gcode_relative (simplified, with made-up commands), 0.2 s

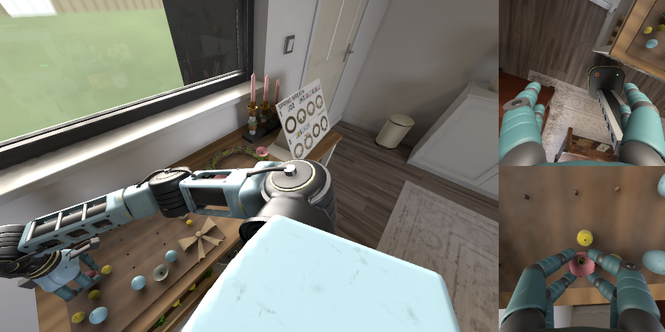R 536 -2 31, 0 -1 -100, -90 44 0, 16, tips 19 -16 130, 19 16 130, -19 14 130, -19 -15 131. L 345 307 282, 0 0 -100, 0 -100 0, 112, tips 19 66 131, 19 -66 131, -19 -66 131, -19 66 131. Base. Head -67 45. Camera 85 -73 582, 27 -65 -71, -92 -39 0

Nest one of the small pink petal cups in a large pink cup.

T1 G91 G1 X0.2 Y0.3 Z13.3 A0.0 B0.0 C0.0 S0.5
